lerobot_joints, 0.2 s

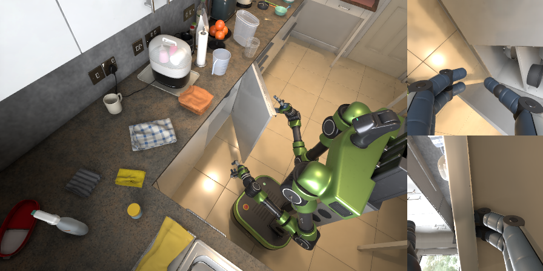R joints 44 -10 117 131 -74 98, 475 -299 866, 78 63 5, 4 3 -100, 67, tips 0 -93 135, 12 -9 132, -12 -8 132. L joints -2 -41 134 67 -29 105, 389 130 651, 62 -25 -74, 61 -44 66, 25, tips 0 22 146, 12 -21 147, -12 -21 146. Torso joints 355. Base. Camera 234 749 1903, 31 -44 -84, -73 -68 9
{"right_j1.pos": 43.9, "right_j2.pos": -9.9, "right_j3.pos": 116.6, "right_j4.pos": 130.9, "right_j5.pos": -73.5, "right_j6.pos": 97.7, "right_grip.pos": 53, "right_thumb_x.pos": 0.0, "right_thumb_y.pos": -93.3, "right_thumb_z.pos": 135.2, "right_index_x.pos": 11.5, "right_index_y.pos": -9.3, "right_index_z.pos": 131.8, "right_middle_x.pos": -11.5, "right_middle_y.pos": -8.2, "right_middle_z.pos": 132.4, "left_j1.pos": -1.6, "left_j2.pos": -40.9, "left_j3.pos": 134.1, "left_j4.pos": 66.8, "left_j5.pos": -29.1, "left_j6.pos": 105.2, "left_grip.pos": 20, "left_thumb_x.pos": 0.0, "left_thumb_y.pos": 21.6, "left_thumb_z.pos": 145.6, "left_index_x.pos": 11.5, "left_index_y.pos": -20.8, "left_index_z.pos": 146.9, "left_middle_x.pos": -11.5, "left_middle_y.pos": -21.0, "left_middle_z.pos": 146.5, "t1.pos": 355.4, "forward.pos": 0.0, "left.pos": 0.0, "turn_left.pos": 0.0}

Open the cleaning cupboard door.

{"right_j1.pos": 51.9, "right_j2.pos": -6.6, "right_j3.pos": 113.5, "right_j4.pos": 132.4, "right_j5.pos": -81.2, "right_j6.pos": 105.1, "right_grip.pos": 53, "right_thumb_x.pos": 0.0, "right_thumb_y.pos": -93.3, "right_thumb_z.pos": 135.1, "right_index_x.pos": 11.5, "right_index_y.pos": -8.3, "right_index_z.pos": 131.8, "right_middle_x.pos": -11.5, "right_middle_y.pos": -7.7, "right_middle_z.pos": 131.8, "left_j1.pos": -1.7, "left_j2.pos": -40.9, "left_j3.pos": 134.1, "left_j4.pos": 66.7, "left_j5.pos": -29.1, "left_j6.pos": 105.2, "left_grip.pos": 20, "left_thumb_x.pos": 0.0, "left_thumb_y.pos": 21.0, "left_thumb_z.pos": 145.4, "left_index_x.pos": 11.5, "left_index_y.pos": -21.5, "left_index_z.pos": 146.9, "left_middle_x.pos": -11.5, "left_middle_y.pos": -21.5, "left_middle_z.pos": 146.6, "t1.pos": 355.5, "forward.pos": 0.1, "left.pos": 0.0, "turn_left.pos": 0.0}
